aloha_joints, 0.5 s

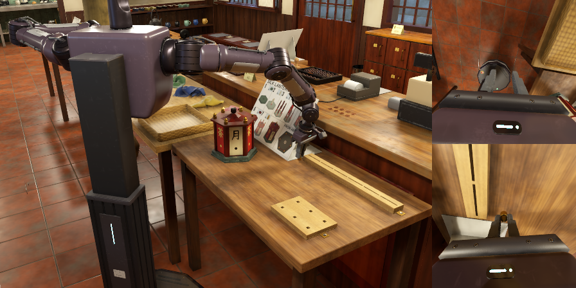R joints 77 58 -126 50 -40 31 -143, 484 -544 51, 10 17 -98, -86 51 0, 14. L joints 123 72 -123 114 -84 9 1, 414 348 295, 0 -1 -100, 78 -63 0, 36. Torso joints 832. Base. Camera -1116 -697 826, 86 29 -41, 30 -95 -4
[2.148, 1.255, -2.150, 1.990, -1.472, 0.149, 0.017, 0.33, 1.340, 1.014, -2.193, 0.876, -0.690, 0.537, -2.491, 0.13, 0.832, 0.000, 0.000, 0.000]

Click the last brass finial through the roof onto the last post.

[2.147, 1.252, -2.150, 1.987, -1.470, 0.150, 0.016, 0.33, 1.563, 1.157, -2.138, 1.264, -0.886, 0.310, -2.417, 0.06, 0.832, 0.000, 0.000, 0.000]
